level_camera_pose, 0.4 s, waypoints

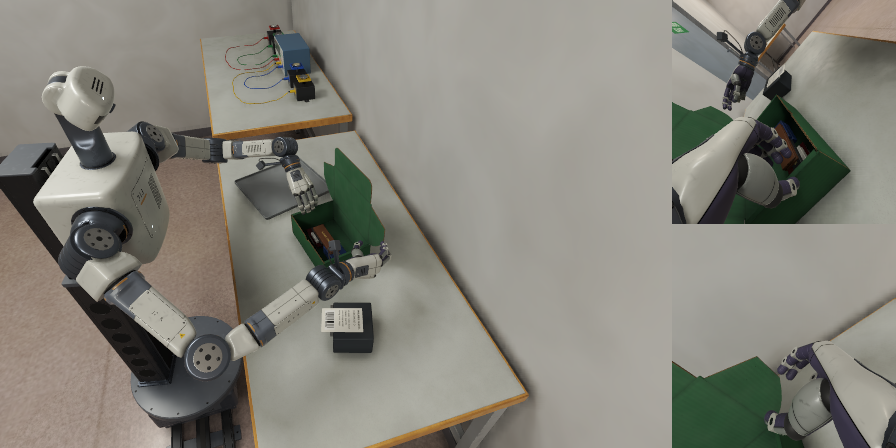R 105 833 783, 18 27 95, 98 1 -19, 50, tips 15 14 124, 24 79 125, 6 79 125, -10 40 67, -22 39 59. L -115 899 1029, 23 96 -14, -30 20 93, 26, tips 15 -26 125, 21 -67 125, 4 -67 125, -13 -68 121, -28 -70 109. Base. Camera 1807, 0 69 73, 100 0 0
R526708446518527595598501481050t500500500i500500500m500500500r500500500l500500500 L471725507523596486470520593026t500500500i500500500m500500500r500500500l500500500 B500500500

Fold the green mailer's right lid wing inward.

R531708451518527595598501481050m499500500l501499501 L471731508m500501500
